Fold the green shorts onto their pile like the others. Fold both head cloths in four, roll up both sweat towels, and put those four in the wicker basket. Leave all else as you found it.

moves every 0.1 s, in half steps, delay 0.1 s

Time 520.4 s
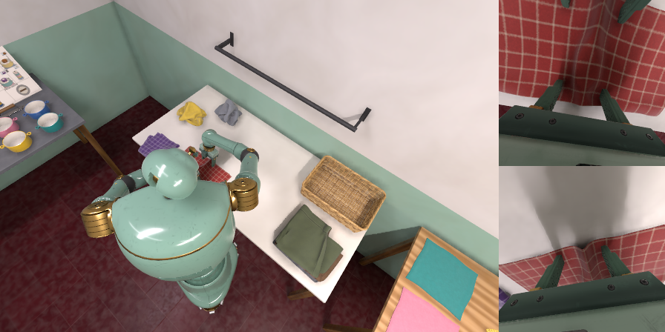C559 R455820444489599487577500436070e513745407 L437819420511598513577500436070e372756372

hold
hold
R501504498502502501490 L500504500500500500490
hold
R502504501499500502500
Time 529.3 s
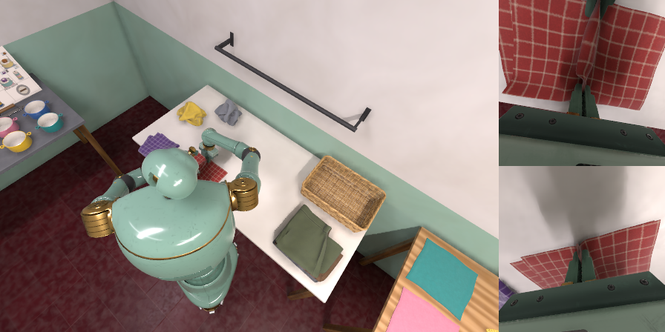C559 R455816443489598487577500436003e516743408 L438815421511598513577500436003e371754373

R499474497 L500476500
R501476498 L500476500
R501476498 L500478500
R501482498 L500484500
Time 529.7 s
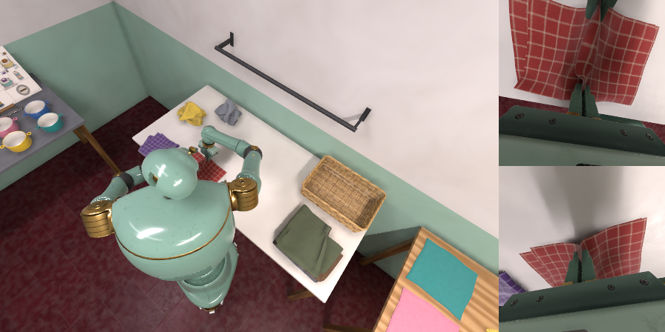C559 R455810443489598487577500436003e518741409 L438809421511598513576500436003e370752375

R498488499 L500490500
L500494500
hold
R501500498
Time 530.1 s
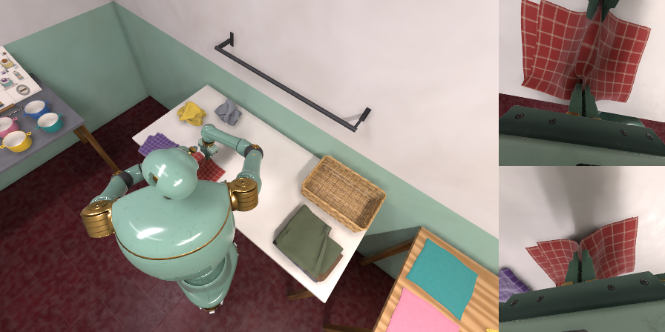C559 R454808443489598486577500436003e518740409 L438807421511598513577500436003e370751375

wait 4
R500494500 L501496498
R500490500 L500490500
R501482498 L498482499
R499474497 L498474499
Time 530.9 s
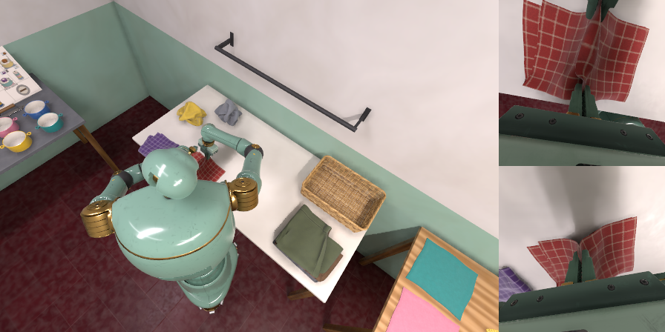C559 R455807443489598487577500436003e519739409 L438806421511598513576500436003e369751375

R499464497 L497464501
R498458499 L495458502
R498454499 L495456502
R496452498502500501500 L493454501501500503500
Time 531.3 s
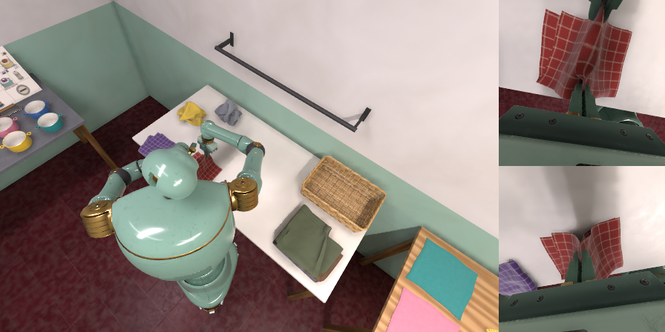C559 R454800443489598487577500436003e520736410 L437799422511598514576500436003e368748377

R492450498503500504500 L490450502503500504500
R488450501503500504500 L487450503503500504500
R485452504503500504500 L486452502503500504500
R481454502504500506500 L483454503504500506500
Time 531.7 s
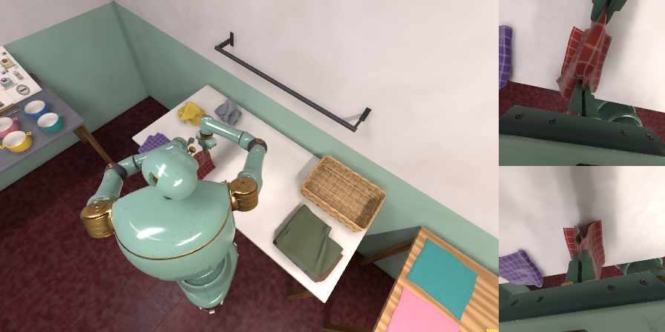C559 R452788443487599489576503436003e521730413 L434787422509598516576503436003e364740381

R479460503504500506500 L480462503504500506500
R478468504504500506500 L478470504504500506500
R470476505507500508500 L470478507507500508500
R462482508509500509500 L462482508508500511500
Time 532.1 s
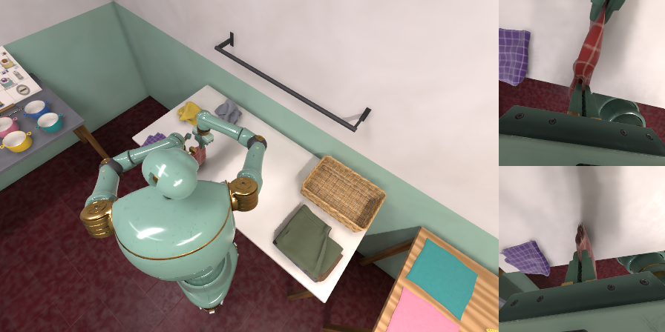C559 R447780444482598492576509436003e520728414 L430779423505598519576509436003e361735382

R455484509510500512500 L457484510508500511500e478490495
R452484511510500512500 L452484511510500512500
R449486512510500512500 L449486512510500512500
R446488513510500512500 L448490514508500511500
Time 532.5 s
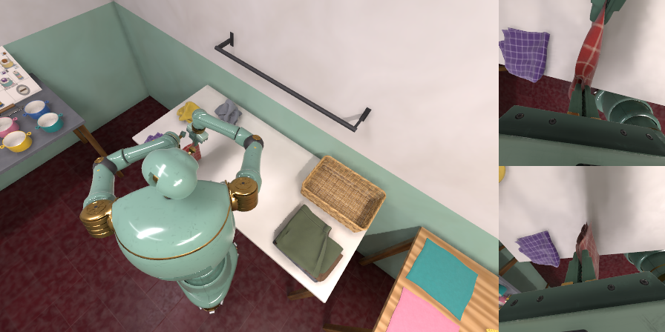C559 R437776447474597499575520437003e515728414 L419776426496596526575520437003e355732381

R448492514510500512500 L448494514510500512500
R450494515510500512500 L450494515510500512500
R453496514512500513500 L453496514509500513500
R454498515513500513500 L454498515511500514500
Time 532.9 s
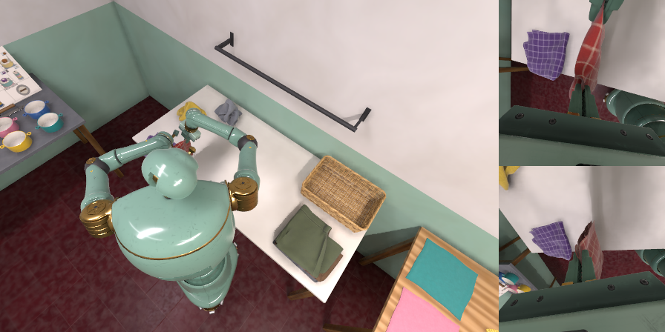C559 R426775450466594506573530439003e508730414 L408774429488594533573531439003e349731379

R455498518513500513500 L454498515512500513500
R453498517511500514500 L454498515512500513500
R453500517511500514500 L453500517511500514500
R456500516512500513500 L456500516511500514500
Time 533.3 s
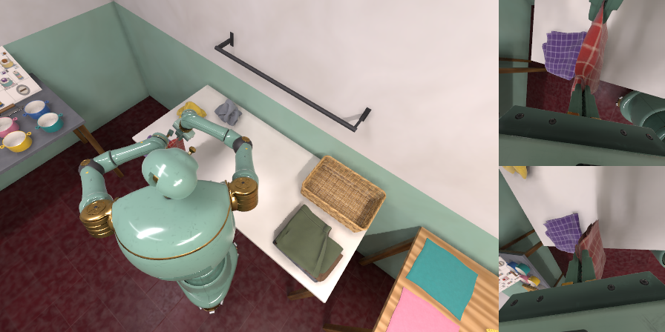C559 R415775454457589513569542442003e502733413 L398774433479589541569543442003e345731376

R463498515512500513500 L462500512510500512500
R471498512509500509500 L470500510507500508500
R481500506506500505500 L480500508504500504500
R489500504504502504500 L488500505503500504500
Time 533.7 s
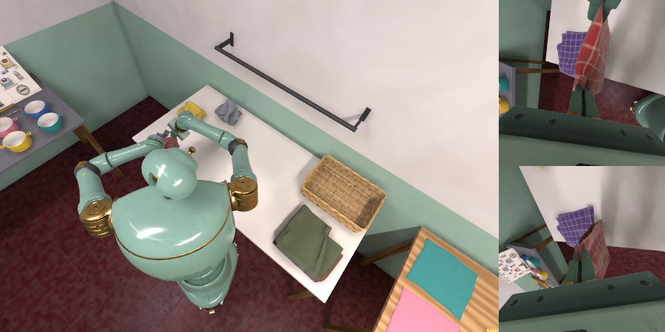C559 R408775457450585519566551445003e498734412 L390774436472584546565552445003e342731374

R495500502
hold
hold
hold
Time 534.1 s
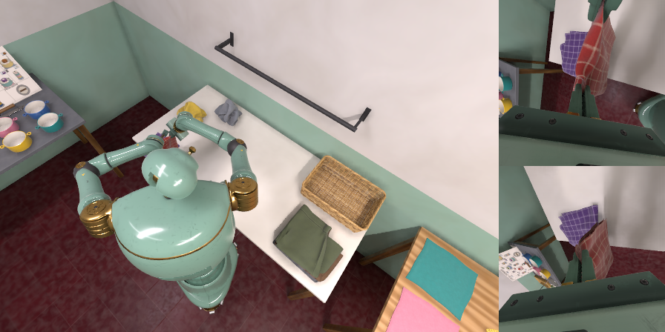C559 R407775458449584521565553445003e498735412 L389774436471584547565553445003e342731374

hold
hold
hold
hold
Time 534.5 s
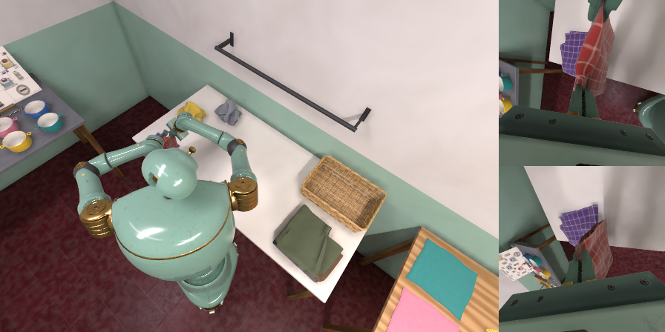C559 R407775458449584521565553445003e498735412 L389774436471584547565553445003e342731374

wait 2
L501500498502500501500
R500500500501500503500 L500500500504500502500
R500502500504500506500 L498502499504500504500
R501504498505500507500 L499504497505500507500
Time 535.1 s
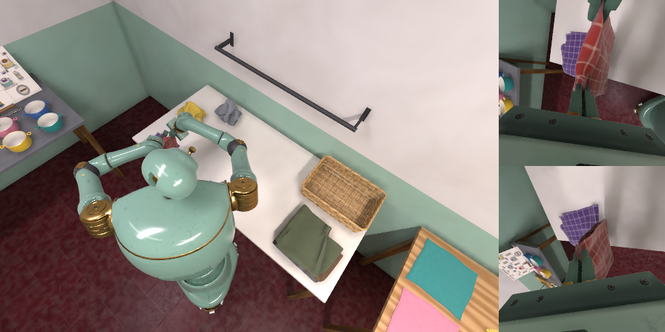C559 R406775458448583521564554446003e498735412 L389775437471583548564554446003e342731374

R503508499507500508500 L501508498507500508500
R503512499511500510500 L501512498508500511500
R504518496510500512500 L504516496508500511500
R509522491508500511500 L509520491509500509500
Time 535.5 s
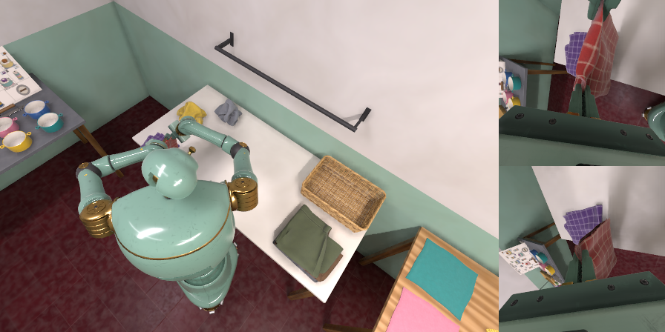C559 R407778457442577526560562449003e502739411 L389777436465578552560561449003e343733374

R515526488509500509500 L513526487509500509500
R517526484507498508500 L517528484507500508500
R521524481504498506500 L522526480504500506500
R525522481 L524520479503500504500
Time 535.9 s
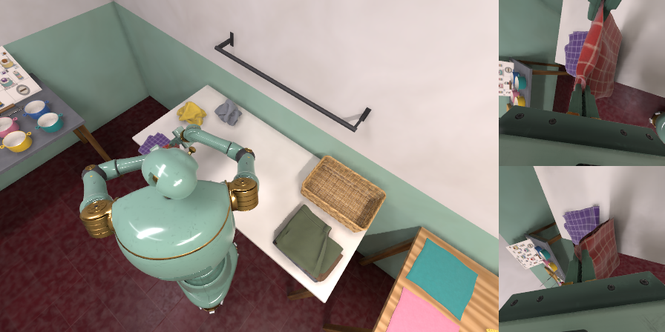C559 R411784454437572530556568453003e510746406 L393784433460572557556568453003e348739374

R527520478502500501500 L527518478
R525518477 L527518478502500501500
R525518477 L527518478
R525520477499500502500 L525518477
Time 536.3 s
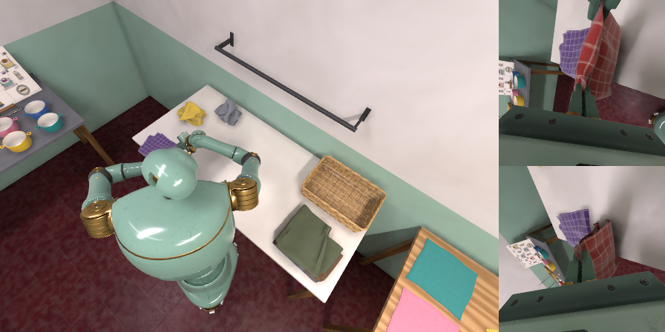C559 R416788450437571530556569454003e516749404 L398787429459571557555569453003e351742373

R527520478 L525520477
R527520478 L524520479
R524520479 L525520477
R524522479 L525520477
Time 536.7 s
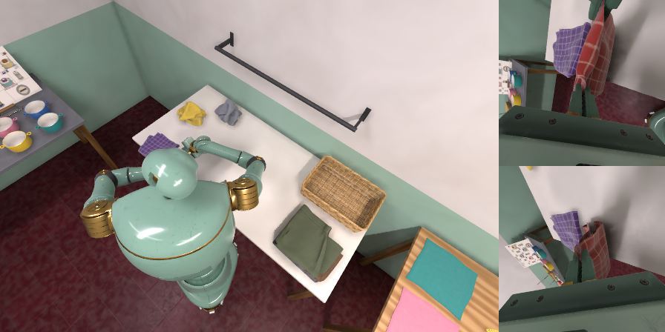C559 R422793445436571530555569454003e524752399 L404792423459571557555569454003e357748372

R524522479 L524522479
R524522479 L526522480
R524522479 L524522479
R523524480 L524522479
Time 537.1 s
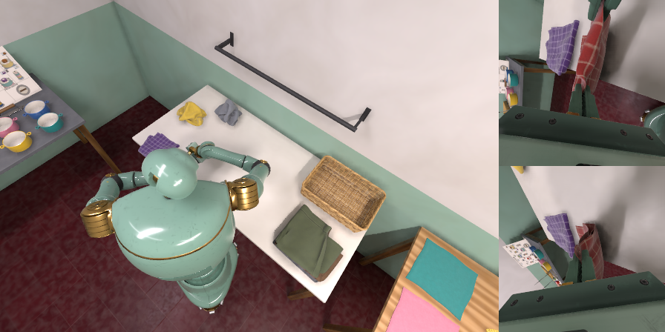C559 R428798440436571530555569454003e529754395 L410797419459571557555569454003e362753371

R523526480 L522524478
R523524480499500497500 L523524480498500499500
R523524480 L523524480
R523524480 L523524480
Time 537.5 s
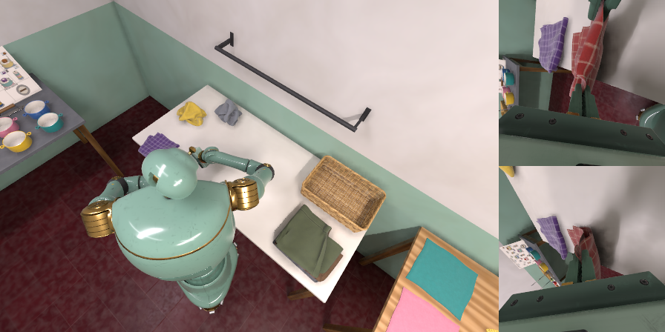C559 R433804436437572530556568453003e534756392 L415803414459572557556569453003e366757369

R522526480 L522526480
R523526480498500499500 L522526480498500499500e519508498
R523526480 L523526480
R522526482499500497500 L523526480499500497500
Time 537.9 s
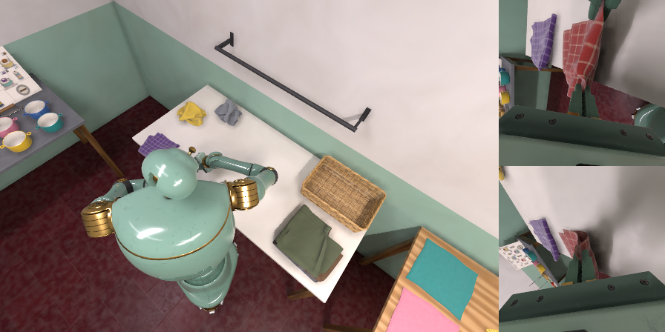C559 R438810431438572529556568453003e538757388 L420809410460572556556568453003e371759368

R522524480 L523524480
R521522481 L519522480
R519518485 L518518482
R515514488 L516514486
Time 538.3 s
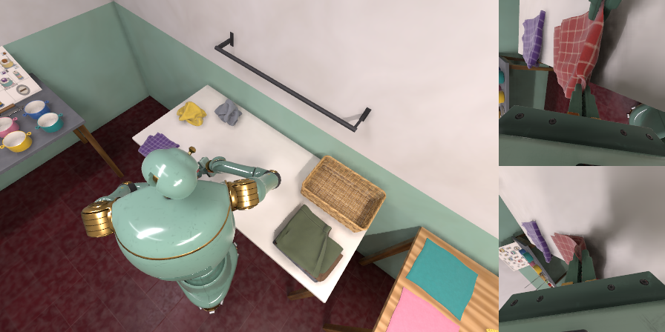C559 R442814428438573529557567453003e541758385 L424814406460573556557567453003e374762366

R510510489 L512508490
R505506494 L505504494
R504502497 L502502496
hold
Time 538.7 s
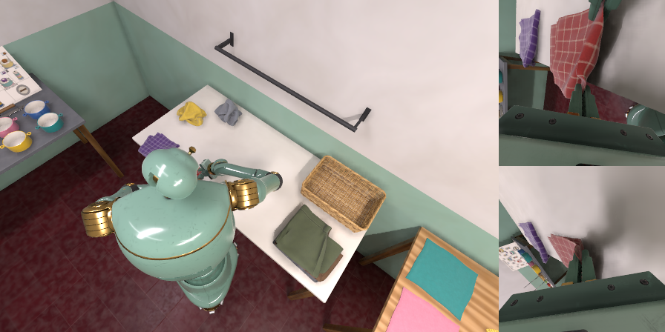C559 R444816426438573529557567453003e542758383 L426815405460573556557567453003e377763365

L500500500
hold
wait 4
R500498500500500500508 L500498500498500499508
hold
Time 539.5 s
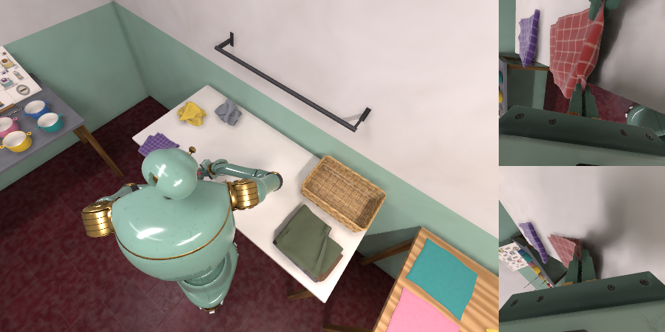C559 R444816426438573529557567453011e543758383 L427815405461573556557567452005e377763365

hold
hold
R501498498500500500510 L501498498502500501510
R501496498 L502496496
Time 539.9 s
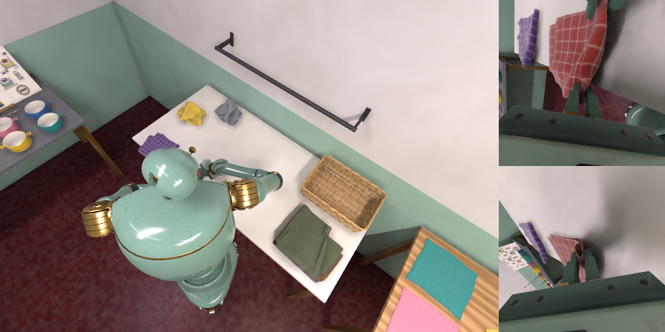C559 R444816426438573529557567453021e543758383 L426815405461573555557567452021e377763365

R504494496498500499506 L504494496498500499506
R508492493 L507494495
R510492489497500496500 L511492492497500496500
R513490487496500494500 L513488487496500494500
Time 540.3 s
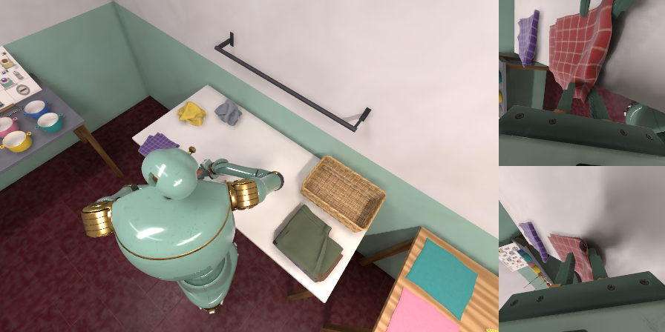C559 R446815425439574528558566452027e544757383 L428814403462574555558565451027e377764365

R513488487495500493504 L514488485495500493504
R516486486493500492500 L516486486495500493500e502500501
R516482486493500492500 L518484487493500492500
R516480486493500492500 L516480486493500492500
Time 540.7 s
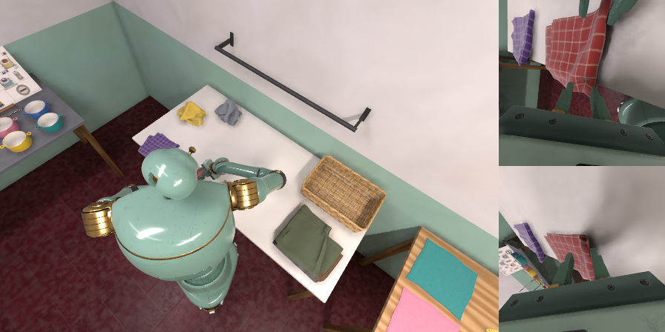C559 R450811422444579525561560449031e547754384 L432811400466579551561560448031e378764364

R516478486493500492500 L516476486493500492500
R513472487493500492500 L515470488493500492500
R513468488493500492503 L514470489495500493503
R512470490495500493500 L512472490496500496500
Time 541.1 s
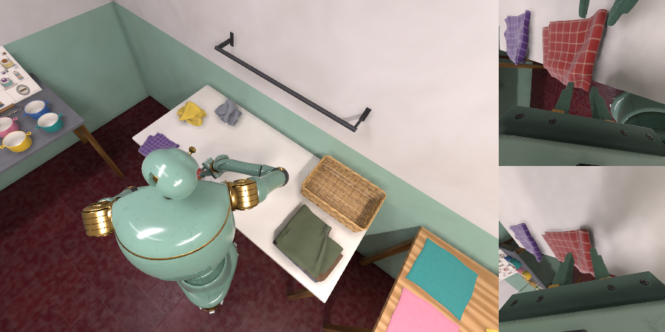C559 R453806419448583521564554446032e549751385 L435806398471583547565553446031e378766363

R508478493496500496500 L508476493496500496500
R504486496 L505484494
R502490496498500499500 L504490497
hold
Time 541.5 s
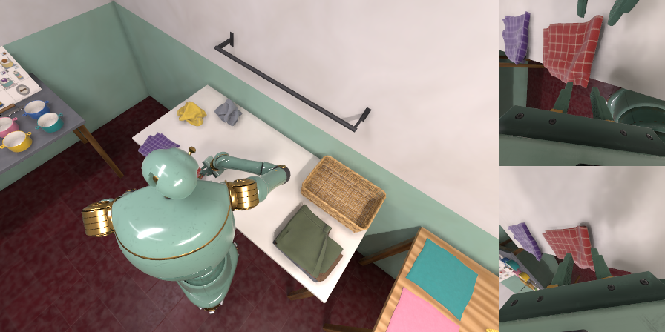C559 R454802418451585519566551444034e550748387 L436801396473585545566550444034e380768360

hold
hold
L498500499 B501500500
B503502498
B505506496
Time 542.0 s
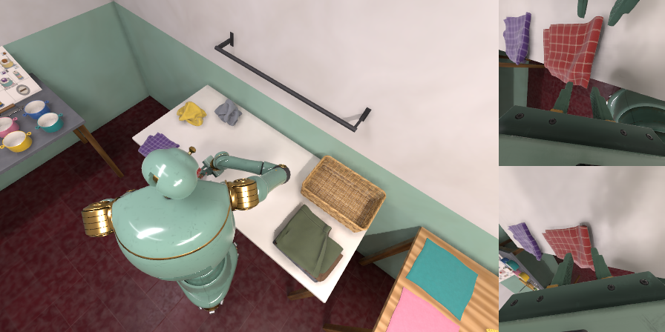C559 R454802418451585519566551444034e550748387 L436801397473585545566550444034e380768360

B508509494
B511511492
B514513490
B517516488
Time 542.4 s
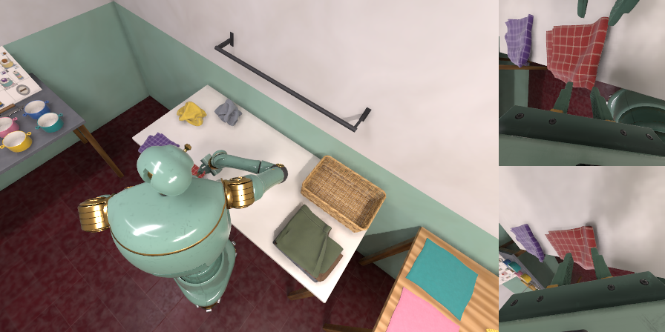C559 R451802421451585520565550443034e547748388 L433801400474585546565550443034e377768364

B519519487
B521521485
B524523483
B526525482
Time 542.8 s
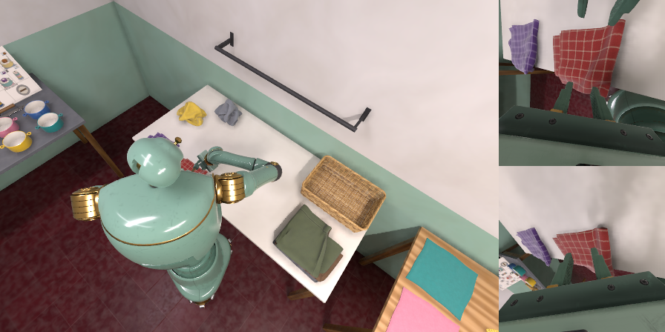C559 R445802429452585522562551440034e538748391 L425801409476585547562550440034e367768377

B527526481
B529528480
B530529479
B531530478
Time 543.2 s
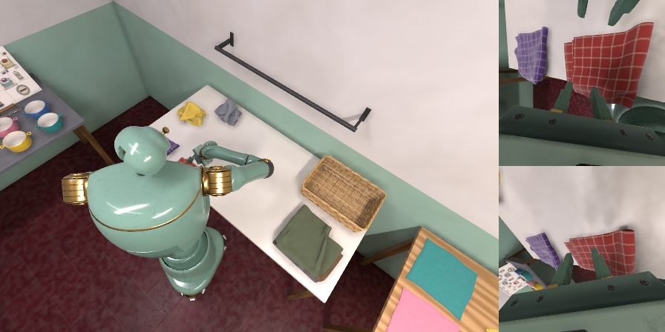C559 R438802438454585525558551436034e531748395 L418801419479585548558550436034e359768387

B532531478
B533531477
B533531477
B532531478
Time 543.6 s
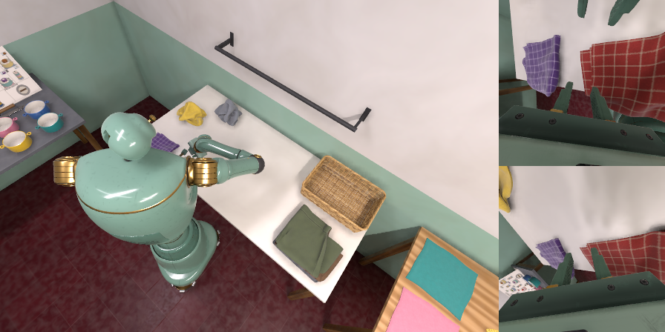C559 R431802450456585528554550432034e520748400 L409801432483585550554550432034e348768405

B532531478
B532530478
L500500500 B530529478
B529528479
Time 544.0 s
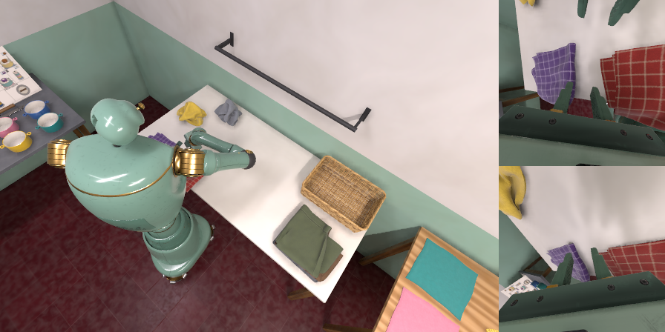C559 R424802462458585531549550429034e510748406 L401801446486585551549550429034e339768423

B528527481
B526526482
B524524483
B522521484
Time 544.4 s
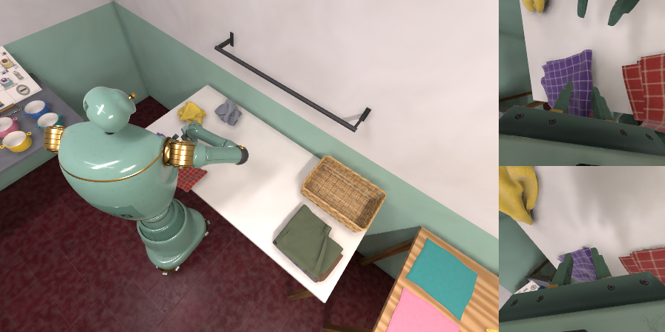C559 R418802474460585534544550426034e499748413 L394801459489585551544550426034e330768443

B520519486
B518517488
B515514490
B512512491
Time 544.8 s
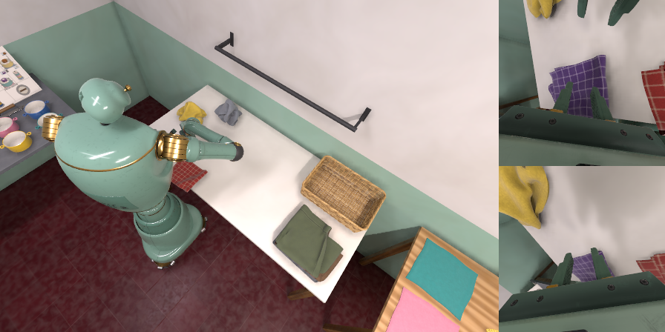C559 R416802481461585535542550424034e495748417 L391801467491585552542550424034e326768452

B509510493
B506506496
B504503498
hold
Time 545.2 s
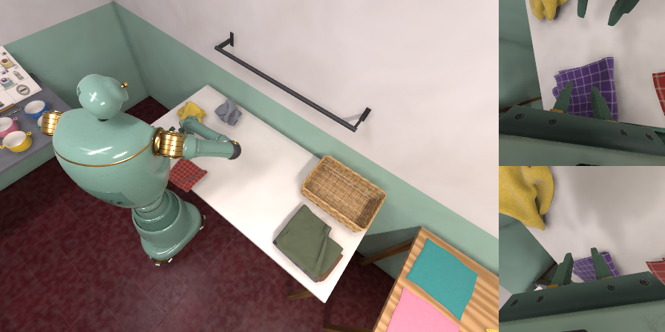C559 R414802484462585536540550424034e492748419 L390801471492585552540550424034e324768457

hold
hold
R497496501500502500500 L496494504500502500500
R496492503501504498500 L490490511499506502500
